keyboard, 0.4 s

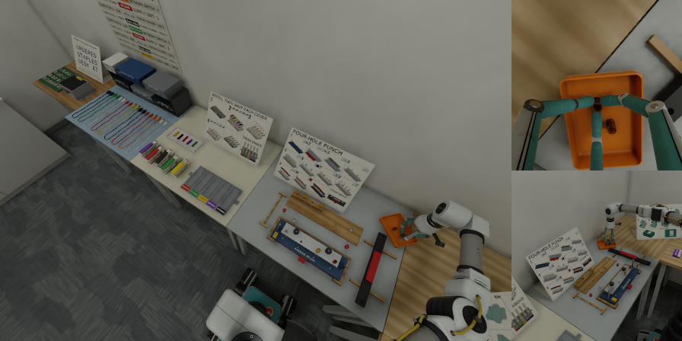R 705 1019 271, 0 100 0, -92 0 39, 10, tips 0 -11 199, 10 6 200, -11 6 200. Base. Camera 1044, -1 85 53, 100 1 0

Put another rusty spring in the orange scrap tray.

> r3 z4 thumb 0 -8 2 index 10 8 3 middle -10 6 2
